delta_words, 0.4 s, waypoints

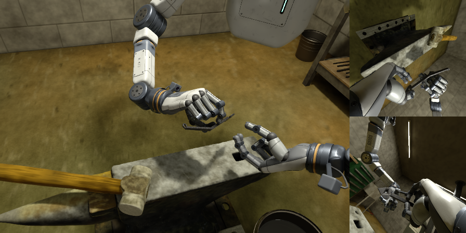R 128 419 389, 69 34 -64, 39 -92 -7, 0, tips 17 34 107, 20 53 109, 6 45 63, -10 43 56, -22 42 51. L 186 425 374, -65 -14 75, 33 -94 11, 25, tips 15 -27 124, 24 -67 126, 6 -67 125, -10 -40 66, -22 -39 59. Camera 539, 4 71 70, 100 -6 0

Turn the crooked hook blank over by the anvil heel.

R right 0 tipaway 0 close 1t500507495i501489493m500499501r500500500l500500500 L left 17 down 9 away 14 tipaway 11 ccw 4 tipleft 3 open 1t500500501i500499499m500500500r500500500l501500501
